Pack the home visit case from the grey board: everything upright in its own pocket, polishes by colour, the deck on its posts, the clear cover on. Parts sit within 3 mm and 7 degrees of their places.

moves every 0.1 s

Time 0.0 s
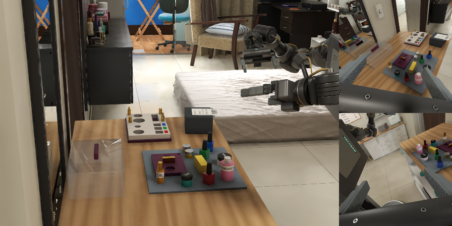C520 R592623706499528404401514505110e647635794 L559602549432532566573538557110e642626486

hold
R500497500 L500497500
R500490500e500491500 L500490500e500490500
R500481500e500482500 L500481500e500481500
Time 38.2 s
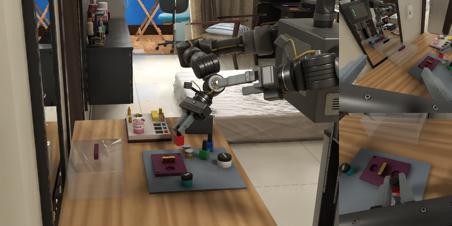C520 R507661637438562452439500579015e523613726 L539587524420532550559538571110e633612479

R475499558500511500500
R475499558500511500500e527497555
R475500558500511500500
R476500557500511500500
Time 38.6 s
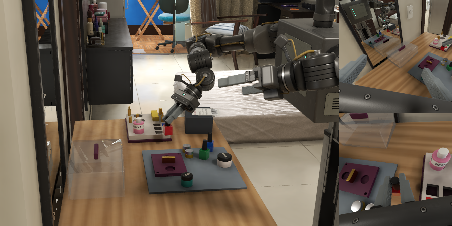C520 R497661660431562462452500588015e533612749 L539587524420532550559538571110e633612479

R478503552500510501500
R481505544500508501500
R487508529500506500500
R493509515
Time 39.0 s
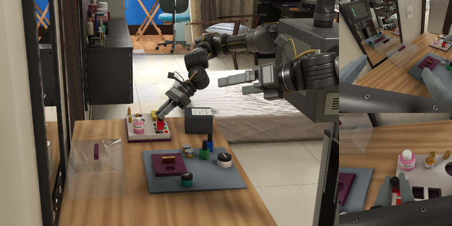C520 R490663676428562469461500592015e544613763 L539587524420532550559538571110e633612479

R498507505
hold
hold
hold
R500502500500501501500
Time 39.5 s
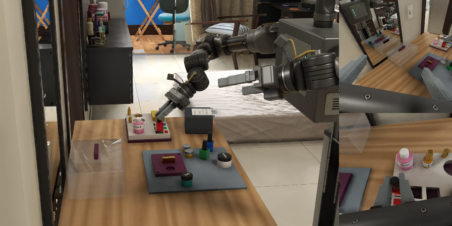C520 R490665676427562470462500592015e546615764 L539587524420532550559538571110e633612479

R500504500
R500506500
R500507500
R500509500
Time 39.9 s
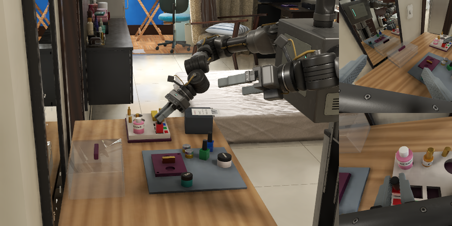C520 R490667676427561470462500593015e547617764 L539587524420532550559538571110e633612479

R500509500
R500510500
R500509500
hold
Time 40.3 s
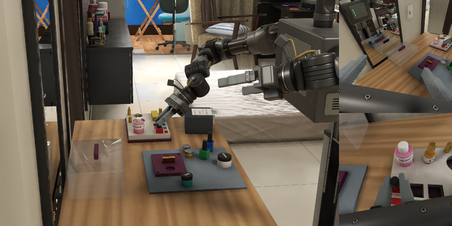C520 R490671676427561471462500593015e549620764 L539587524420532550559538571110e633612479

hold
hold
hold
R500502501500500500510
R500502501500500500507
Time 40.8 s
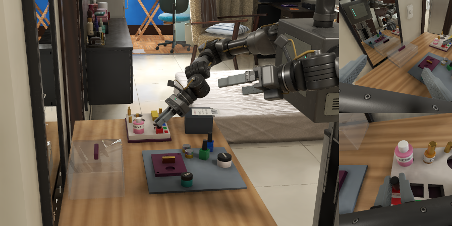C520 R490671676427561470462500593015e549621765 L539587524420532550559538571110e633612479

hold
hold
R500500500
hold
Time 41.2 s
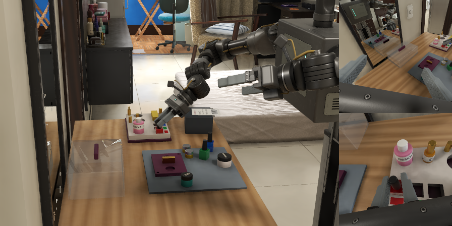C520 R490671676427561470462500593022e549621765 L539587524420532550559538571110e633612479

hold
hold
R500486499e491485498
R500472498e484474495
R501462495500499500500
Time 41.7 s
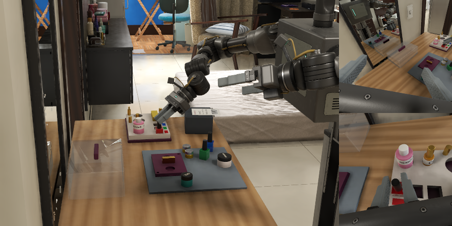C520 R490666676426561470462500593022e546616764 L539587524420532550559538571110e633612479

R504463489501498499500
R509471473501496499500
R513482457501493499500
R516493446501491498500
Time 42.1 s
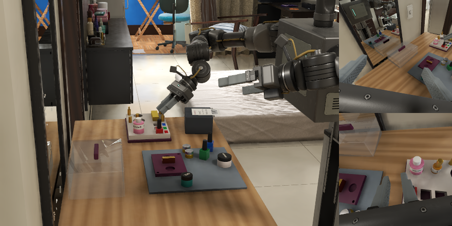C520 R493655667429561466457500590022e535606753 L539587524420532550559538571110e633612479

R517499442501491498530
R518503443501491499500
R518504444501491499500e475496443
R519505444501490499500e481497445
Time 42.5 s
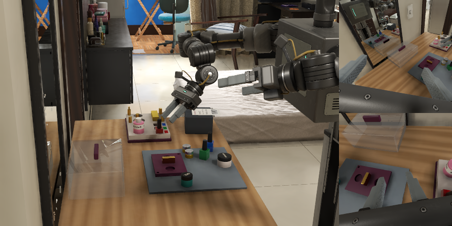C520 R500655644434563458446499584048e523604731 L539587524420532550559538571110e633612479

R518505444501491499500
R518506444501491499500
R518506444501491498500
R518505444500490498500
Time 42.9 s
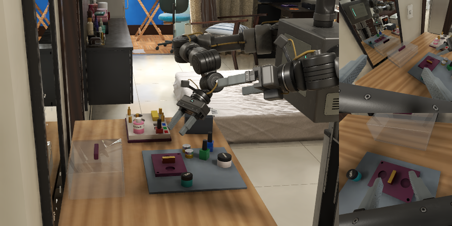C520 R506657624440564452437499578052e518605709 L539587524420532550559538571110e633612479

R519504445500490499500
R519504445500490499500
R518504446500491499500
R516504451500492499500
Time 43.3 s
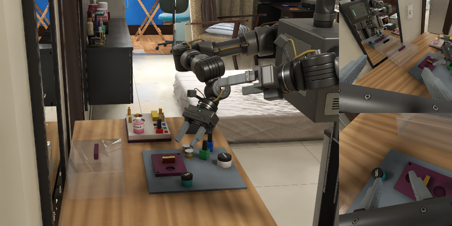C520 R515659599449566445426500568052e518609692 L539587524420532550559538571110e633612479

R513503459500493500500
R510502472500495500500
R507502482500497500500
R503501492500498499500
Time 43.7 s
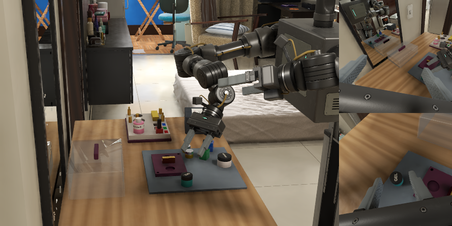C520 R519661586453567442422500562052e520611682 L539587524420532550559538571110e633612479

R501500497
hold
hold
hold
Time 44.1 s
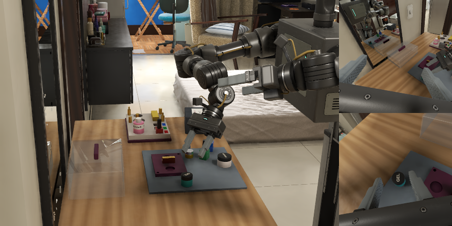C520 R519661586455567441421500561052e520611682 L539587524420532550559538571110e633612479

R495510495e501505500
R491521489e503512499
R490529487
R491530488
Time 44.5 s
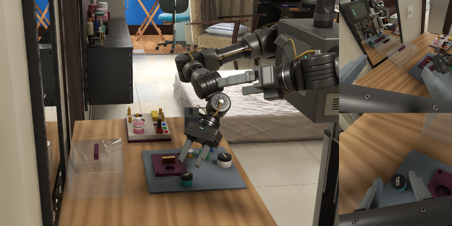C520 R516669581455567442421500561052e521615681 L539587524420532550559538571110e633612479

R493528492
R496523495
R498516498
R499510499
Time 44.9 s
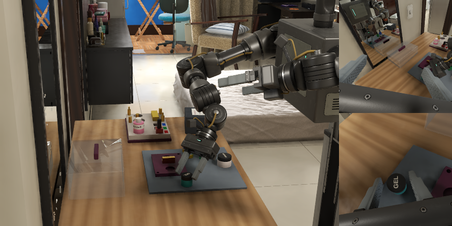C520 R514677579455567441421500561052e523621681 L539587524420532550559538571110e633612479

R500505500
R500502500
R500500500
R500500500500500501478
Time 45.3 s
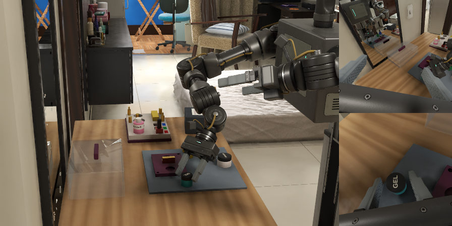C520 R514678579455567441421500561052e523621681 L539587524420532550559538571110e633612479

hold
hold
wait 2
R500499500500500500493
R500499500500500500504
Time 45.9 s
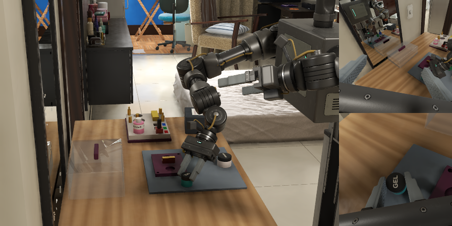C520 R514678579454567441421500561035e523621681 L539587524420532550559538571110e633612479

hold
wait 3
R498486508500501500500
R495473517500502500500
R489469533500504500500
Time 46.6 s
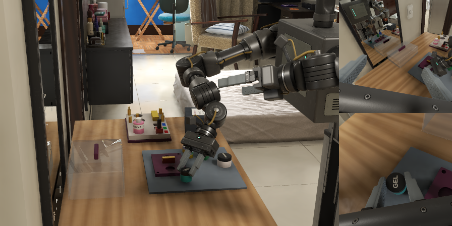C520 R514673582453567442422500562035e522619683 L539587523420532550559538571110e633612479

R484475546500506500500
R480481556500508500500
R480487558500508500500
R480491559500508500500
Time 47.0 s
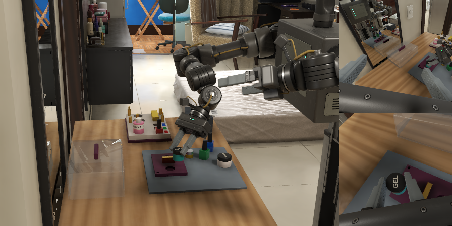C520 R507665602448566446428500569035e519614699 L539587524420532550559538571110e633612479

R480492559500508500500e501487551
R481492559500508499500
R481492560501508500500
R481492559501508500500
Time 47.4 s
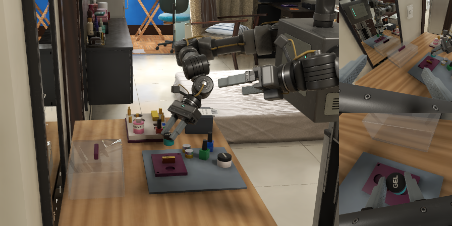C520 R499662625443567452436500577035e520609720 L539587524420532550559538571110e633612479

R480492558500508500500
R480492558500508500500
R481493558500508500500
R481492559500508500500
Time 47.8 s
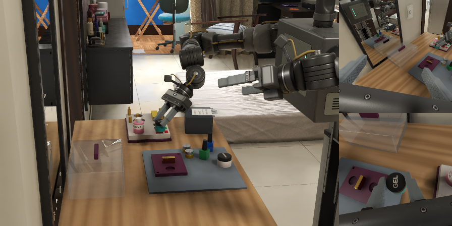C520 R491658649438567459445500583035e527606741 L539587524420532550559538571110e633612479

R481492559500507500500e527490548
R481492558500507500500e528489545
R480492559500508500500
R480491559500508500500
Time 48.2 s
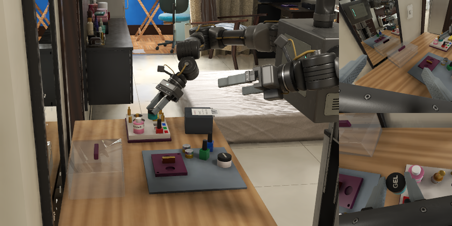C520 R483655672434567465453500588035e538603759 L539587524420532550559538571110e633612479

R481491560500508501500
R481492559500508501500
R481493559500508500500
R481497558500508500500
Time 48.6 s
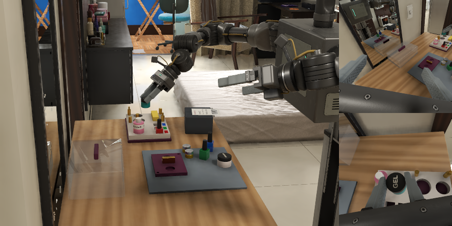C520 R476652696431567473463500593035e550600772 L539587524420532550559538571110e633612479

R481503558500508500500
R483515554500507500500e522500515
R485527548500507500500e517504511
R490536534
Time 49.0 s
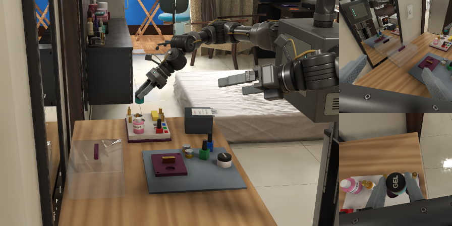C520 R469657717429567479472500596035e559600778 L539587524420532550559538571110e633612479

R494539520500503501500
R497532508
R500521501
R501510499
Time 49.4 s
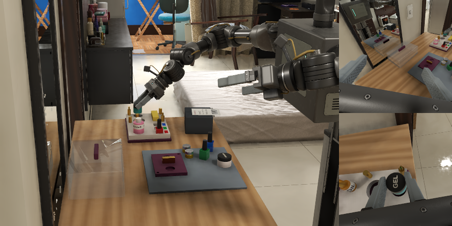C520 R467670722428566481475500597035e561605778 L539587524420532550559538571110e633612479

hold
hold
hold
R500502500
R500504500
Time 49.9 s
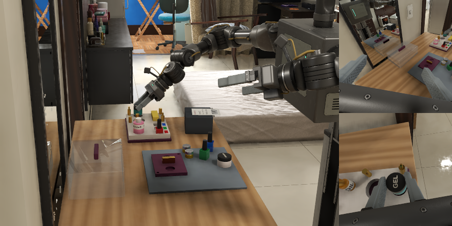C520 R467671722427566481475500597035e560606778 L539587524420532550559538571110e633612479

R500506500
R500506500
R500508500
R500510500
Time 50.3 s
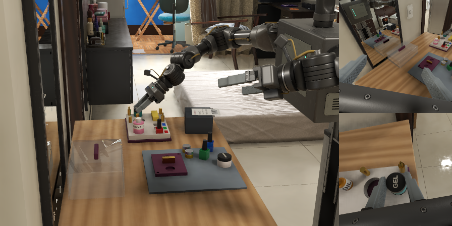C520 R467674722427566481475500597035e560607778 L539587524420532550559538571110e633612479

R501510500
R501509500
R500506500
hold
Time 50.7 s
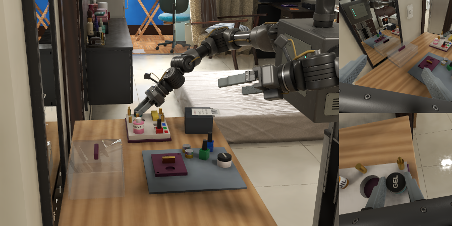C520 R467677722427566481475500597035e560608777 L539587524420532550559538571110e633612479

R500501500
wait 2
R500501500500500499510
R500501500500500499508
hold
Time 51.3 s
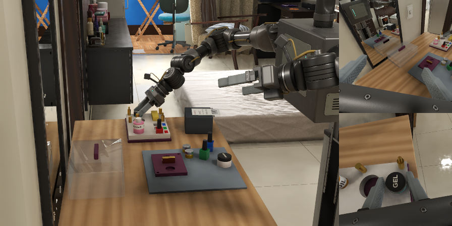C520 R467677722428567482475500597045e560608777 L539587524420532550559538571110e633612479

hold
hold
hold
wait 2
R501486498500499500500
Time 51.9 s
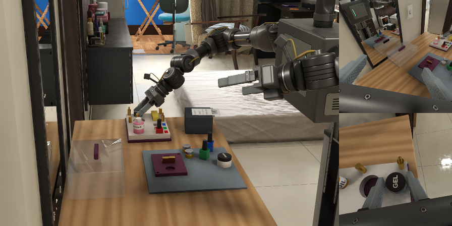C520 R467677722428567481475500597043e560608777 L539587524420532550559538571110e633612479

R505472494500497500500
R515467480500492500500
R526474465500486500500
R533482453500482500500
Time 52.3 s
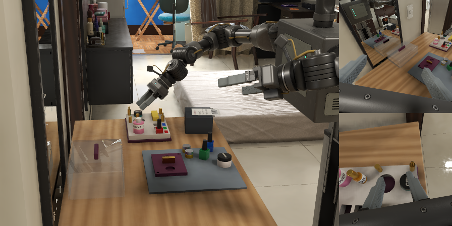C520 R472667715430567474465500594043e561604779 L539587524420532550559538571110e633612479

R535488450500480500500e499496500
R536494449500479500500e496497498
R536496450500479500500
R537497449500479500500
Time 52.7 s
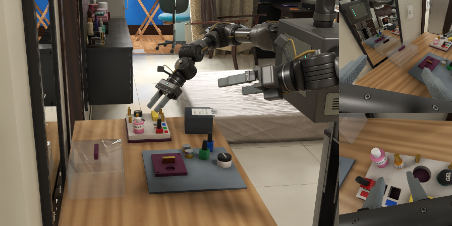C520 R486663695439567457441499581043e560603779 L539587524420532550559538571110e633612479

R537497449500480500500
R537498451500480499500
R538498451499480499500
R537497452499480500500
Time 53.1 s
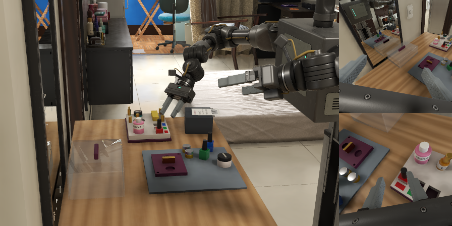C520 R501662675454567442421499562043e555606774 L539587524420532550559538571110e633612479

R538497451500480500500e477504482
R538497451500479500500e474502478
R538497451500479499500
R537497452500480499500
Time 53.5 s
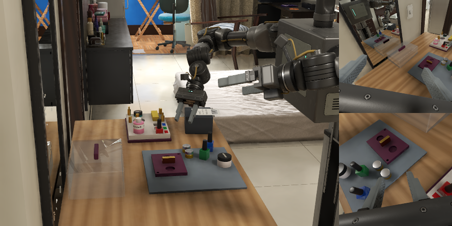C520 R516661656472567431407499538043e545607766 L539587524420532550559538571110e633612479

R537497453500480500500
R534497458500482500500
R528498466500485500500
R520498475500490500500
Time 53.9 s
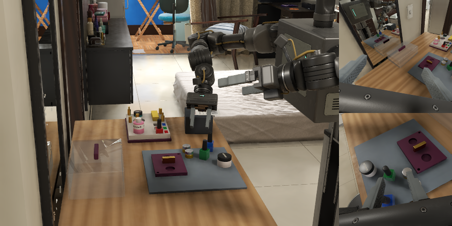C520 R530660639489567427401499514043e535610753 L539587524420532550559538571110e633612479

R514499484500493500500
R507499492
hold
hold
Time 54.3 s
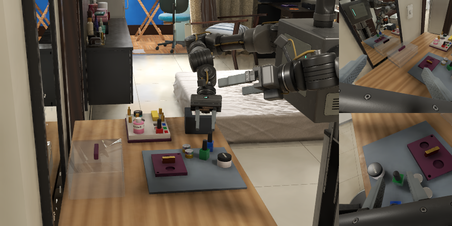C520 R533660635494567426400499508043e532610748 L539587524420532550559538571110e633612479

hold
R499510490500502499500
R499520481500503499500
R499526479500503500500e494520480
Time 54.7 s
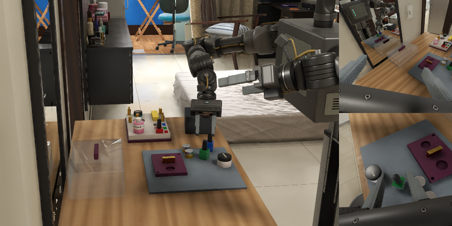C520 R533665630493567426401500510043e531614745 L539587524420532550559538571110e633612479

R499525485500503500500
R499519491
R500513496
R500506499
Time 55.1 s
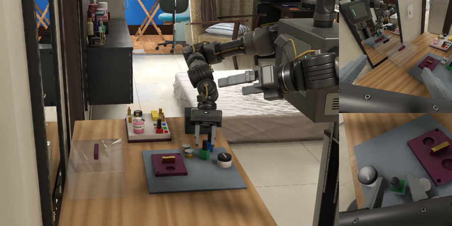C520 R533672627491567426401500512043e531620740 L539587524420532550559538571110e633612479

hold
hold
R500500501500500500468
hold
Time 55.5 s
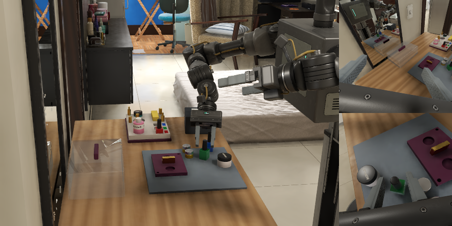C520 R533672627491567426401500512034e531620740 L539587524420532550559538571110e633612479

hold
R500499500
hold
hold
R500500500500500501494
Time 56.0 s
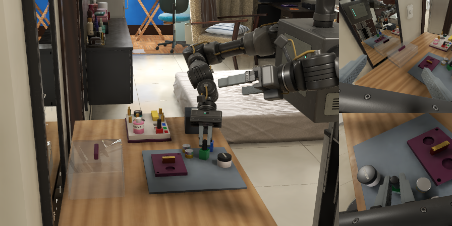C520 R533672627491567426401500512016e531620741 L539587524420532550559538571110e633612479

hold
hold
hold
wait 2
R498484503499501499500
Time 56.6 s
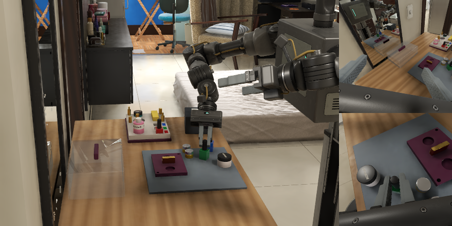C520 R533672627491567426401500512016e531620741 L539587524420532550559538571110e633612479

R494469508499504500500
R484462520500509500500
R476465532501514500500
R470471540500518500500
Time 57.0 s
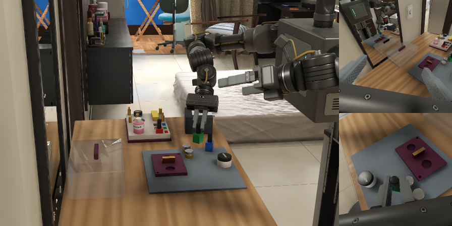C520 R526658636481567428403500526016e531610747 L539587524420532550559538571110e633612479

R469478543500520500500
R467483544500521500500
R467486544501520500500e517479527
R468488543501520500500e517483525
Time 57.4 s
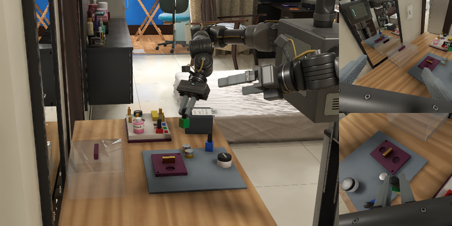C520 R513651653462567436414500552016e538602759 L539587524420532550559538571110e633612479

R467488544500520500500e519484523
R468489544500520500500
R468491545501520500500
R468493544501520501500
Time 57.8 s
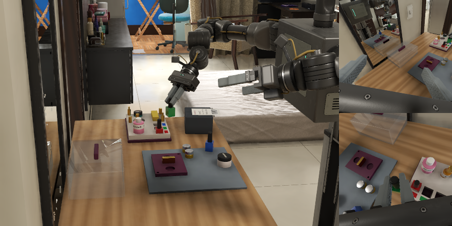C520 R500647671446567450432500573016e545596767 L539587524420532550559538571110e633612479

R469499543500520500500
R473513539500517500500
R478527532500514500500
R488538520501509500500
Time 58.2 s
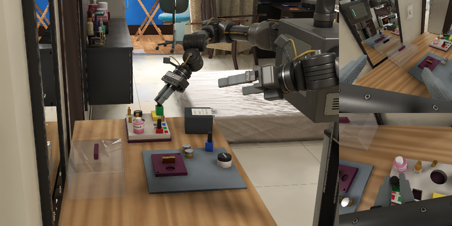C520 R490653685436567463449500586016e550598772 L539587524420532550559538571110e633612479

R496539508e505520502
R500531501e503515501
R501520499
R501510500
